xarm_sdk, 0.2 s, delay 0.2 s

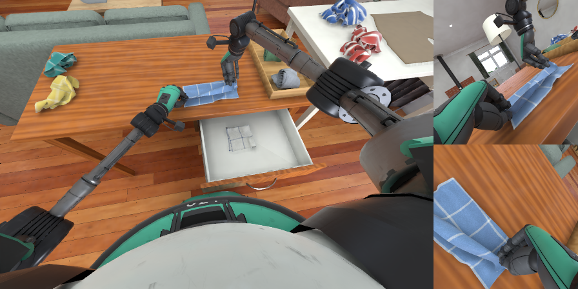R 614 -166 811, -41 -11 -91, 88 22 -42, 0, tips 14 42 124, 23 49 125, 4 50 126, -13 47 122, -27 49 109. L 557 36 804, 50 -36 -79, -72 33 -61, 0, tips 15 -43 124, 23 -52 126, 4 -47 125, -13 -47 122, -28 -49 109. Base. Head -10 58. Camera 118 -12 1273, 41 -9 -91, -17 -98 2
right.set_servo_cartesian([614.0, -166.4, 811.4, -155.1, 0.5, 104.1])
right.set_gripper_position(0)
right.move_thumb(13.8, 42.1, 124.0)
right.move_index(23.4, 49.0, 125.3)
right.move_middle(3.8, 50.3, 126.2)
right.move_ring(-12.6, 47.1, 122.0)
right.move_little(-27.1, 48.8, 109.1)
left.set_servo_cartesian([557.2, 36.3, 803.6, -142.1, -5.5, -118.6])
left.set_gripper_position(0)
left.move_thumb(14.9, -43.1, 123.8)
left.move_index(22.5, -52.1, 126.2)
left.move_middle(3.5, -46.7, 125.5)
left.move_ring(-13.0, -47.3, 121.6)
left.move_little(-28.0, -48.7, 108.9)
base.move(0.0, 0.0, 0.0)
head.move(-10.1, 58.0)

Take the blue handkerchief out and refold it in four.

right.set_servo_cartesian([616.6, -166.5, 809.5, -156.5, 0.3, 103.9])
right.set_gripper_position(4)
right.move_thumb(16.9, 59.5, 117.1)
right.move_index(19.9, 37.3, 120.1)
right.move_middle(4.9, 43.3, 122.3)
right.move_ring(-12.6, 47.9, 121.9)
right.move_little(-27.2, 48.7, 109.1)
left.set_servo_cartesian([557.5, 36.3, 802.0, -141.8, -5.3, -118.6])
left.set_gripper_position(2)
left.move_thumb(17.2, -60.0, 117.0)
left.move_index(20.0, -39.3, 120.9)
left.move_middle(4.4, -41.5, 122.6)
left.move_ring(-13.0, -47.5, 121.6)
left.move_little(-27.9, -48.7, 108.9)
base.move(-0.1, 0.0, 0.0)
